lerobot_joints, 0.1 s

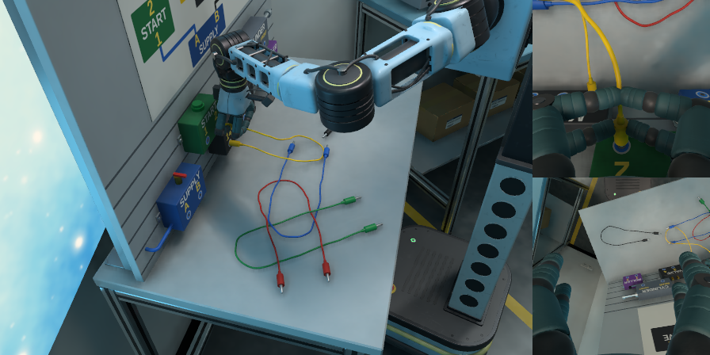R joints 164 18 -105 76 157 -115 -26, 277 -59 611, 0 0 -100, 0 100 0, 112, tips 19 -66 131, 19 66 131, -19 66 131, -19 -66 131. L joints 67 72 -72 95 81 -83 -55, 481 406 145, 7 1 -100, -22 97 -1, 0, tips 18 4 106, 19 -5 106, -19 -12 107, -19 11 107. Torso joints 794. Base. Camera -96 1108 835, 43 -60 -68, -85 -53 -7
{"right_j1.pos": 163.8, "right_j2.pos": 17.8, "right_j3.pos": -105.4, "right_j4.pos": 75.8, "right_j5.pos": 157.4, "right_j6.pos": -115.2, "right_j7.pos": -25.7, "right_grip.pos": 100, "right_thumb_x.pos": 18.6, "right_thumb_y.pos": -65.8, "right_thumb_z.pos": 131.2, "right_index_x.pos": 18.6, "right_index_y.pos": 65.7, "right_index_z.pos": 131.2, "right_middle_x.pos": -18.6, "right_middle_y.pos": 65.7, "right_middle_z.pos": 131.2, "right_ring_x.pos": -18.6, "right_ring_y.pos": -65.7, "right_ring_z.pos": 131.2, "left_j1.pos": 66.6, "left_j2.pos": 72.4, "left_j3.pos": -71.5, "left_j4.pos": 95.0, "left_j5.pos": 80.7, "left_j6.pos": -83.2, "left_j7.pos": -55.1, "left_grip.pos": 0, "left_thumb_x.pos": 18.5, "left_thumb_y.pos": 4.0, "left_thumb_z.pos": 105.6, "left_index_x.pos": 18.6, "left_index_y.pos": -5.2, "left_index_z.pos": 105.6, "left_middle_x.pos": -18.6, "left_middle_y.pos": -11.8, "left_middle_z.pos": 107.1, "left_ring_x.pos": -18.6, "left_ring_y.pos": 11.2, "left_ring_z.pos": 107.0, "t1.pos": 793.5, "forward.pos": 0.0, "left.pos": 0.0, "turn_left.pos": 0.0}

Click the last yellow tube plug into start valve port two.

{"right_j1.pos": 163.4, "right_j2.pos": 17.4, "right_j3.pos": -105.6, "right_j4.pos": 75.3, "right_j5.pos": 157.2, "right_j6.pos": -115.2, "right_j7.pos": -26.0, "right_grip.pos": 100, "right_thumb_x.pos": 18.6, "right_thumb_y.pos": -65.8, "right_thumb_z.pos": 131.2, "right_index_x.pos": 18.6, "right_index_y.pos": 65.7, "right_index_z.pos": 131.2, "right_middle_x.pos": -18.6, "right_middle_y.pos": 65.7, "right_middle_z.pos": 131.2, "right_ring_x.pos": -18.6, "right_ring_y.pos": -65.7, "right_ring_z.pos": 131.2, "left_j1.pos": 67.6, "left_j2.pos": 69.3, "left_j3.pos": -71.8, "left_j4.pos": 90.1, "left_j5.pos": 80.3, "left_j6.pos": -83.7, "left_j7.pos": -57.2, "left_grip.pos": 0, "left_thumb_x.pos": 18.4, "left_thumb_y.pos": -9.7, "left_thumb_z.pos": 92.8, "left_index_x.pos": 18.6, "left_index_y.pos": 14.8, "left_index_z.pos": 83.5, "left_middle_x.pos": -18.6, "left_middle_y.pos": 11.6, "left_middle_z.pos": 81.8, "left_ring_x.pos": -18.6, "left_ring_y.pos": -11.9, "left_ring_z.pos": 81.8, "t1.pos": 793.5, "forward.pos": -0.1, "left.pos": 0.0, "turn_left.pos": 0.0}
